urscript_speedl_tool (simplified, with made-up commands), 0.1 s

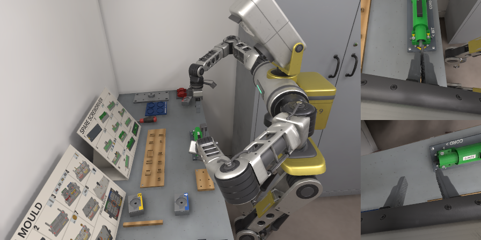R 50 627 1136, 0 100 0, 3 0 -100, 55. L 49 673 820, -2 71 71, 97 20 -17, 4. Base. Camera 758, -4 52 85, 100 7 0

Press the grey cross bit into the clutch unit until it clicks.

right: speedl(in_tool([0.000, 0.000, 0.000, 0.00, 0.00, 0.00]), a=5)
right: rq_move(126)
left: speedl(in_tool([-0.028, 0.003, 0.048, 0.02, -0.01, -0.75]), a=5)
left: rq_move(255)
set_base([0.000, 0.000, 0.00])
